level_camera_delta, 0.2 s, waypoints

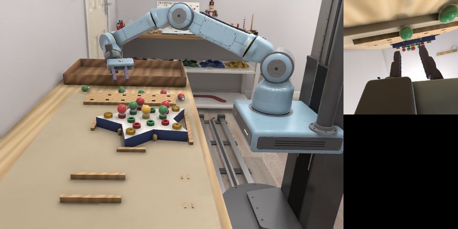R -207 348 1192, 23 59 -78, 96 -2 27, 36. Base. Camera 1181, 1 38 92, 100 -3 0

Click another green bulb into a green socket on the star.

R500509500499500500500 B500500500
